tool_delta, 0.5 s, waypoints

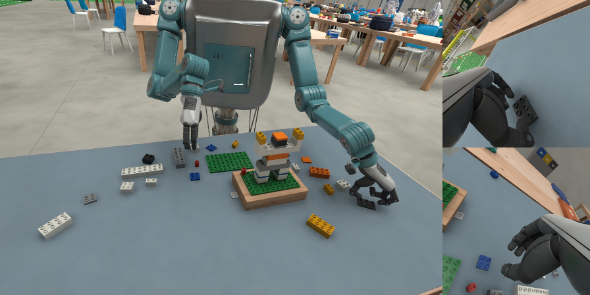R -65 396 587, 0 100 0, -11 0 -99, 25, tips 15 27 124, 24 66 126, 6 67 125. L 479 513 480, 0 100 0, -93 0 37, 27, tips 16 -18 106, 16 -76 107, 6 -44 74. Base. Camera 524, 3 57 82, 100 -6 0

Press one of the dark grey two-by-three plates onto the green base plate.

R500500500500500500501t500500500i500500501m501500500 L500500511500500500492t500495499i501506500m500500497
